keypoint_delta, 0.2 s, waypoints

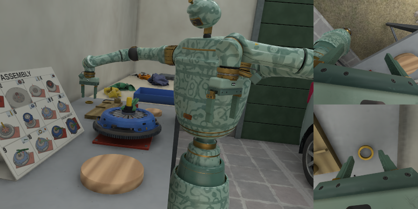R -396 342 1531, 0 100 -1, -100 0 9, 66. L 221 196 751, 0 100 -1, -79 -1 -62, 110. Base. Camera 386, 2 23 97, 100 -9 0

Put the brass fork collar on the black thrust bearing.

R502500499 L501500500497500500498501499 B500500500
